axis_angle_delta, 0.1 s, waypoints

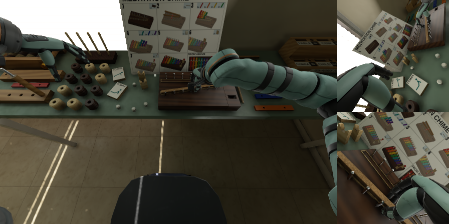R 545 -104 834, 0 2 -100, 99 16 1, 19, tips 12 23 105, 18 55 106, 3 55 105. L 500 300 963, 0 0 -100, -82 58 0, 81, tips 13 10 103, 18 -89 104, 3 -90 105. Base. Head 1 45. Camera 215 2 1218, 48 1 -88, 1 -100 0

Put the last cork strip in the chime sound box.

right position: 0.0 -0.1 0.0; gripper: 1.9; thumb: 0.0 0.0 0.0; index: 0.0 0.0 0.0; middle: 0.0 0.0 0.0
left position: 0.0 0.0 0.0; rotation: 1.00 0.08 -0.02 0.4
base: -0.1 0.0 0.0
